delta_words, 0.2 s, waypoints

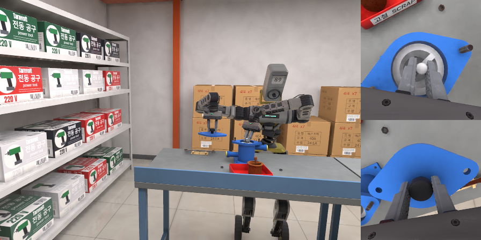R 205 336 1579, 1 100 0, -94 0 33, 33. L 427 400 1574, -38 84 -39, -72 0 70, 15. Base. Camera 1384, 0 17 99, 100 -1 0

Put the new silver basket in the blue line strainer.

R right 1 up 4 tipaway 0 close 33 L down 4 away 1 tipaway 0 close 15
